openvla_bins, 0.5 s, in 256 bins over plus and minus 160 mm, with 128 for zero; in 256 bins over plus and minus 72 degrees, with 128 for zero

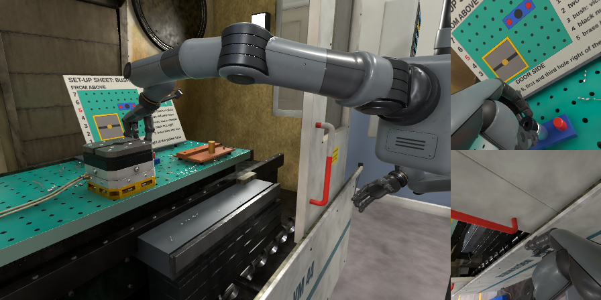R 499 157 893, -57 28 -78, -65 43 63, 96, tips 17 -13 122, 29 106 123, 6 107 125, -18 107 121. L -271 -22 849, 0 97 24, 90 11 -42, 20, tips 17 -28 123, 25 -65 124, 6 -64 124, -13 -42 57. Base. Camera 1216, -1 -97 -25

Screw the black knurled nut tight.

128 128 128 128 128 128 255 128 128 128 128 128 128 128 128 128 128 128 128 128 128 128 128 96 119 55 127 140 131 129 122 129 128 122 130 128 128 128 128 128 128
